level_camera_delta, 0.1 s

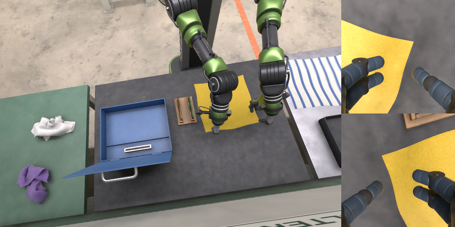R 131 761 239, 0 100 1, 3 -1 100, 36, tips 0 -27 145, 12 26 146, -12 26 146. L 325 762 272, 0 100 1, 38 1 -93, 35, tips 0 27 146, 12 -26 146, -12 -26 146. Base. Camera 835, -7 93 35, 100 7 0

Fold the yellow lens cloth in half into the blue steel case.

R501541497500500500500t500500500i500500500m500500500 L500540499500500500499t500500500i500500500m500500500 B500500500
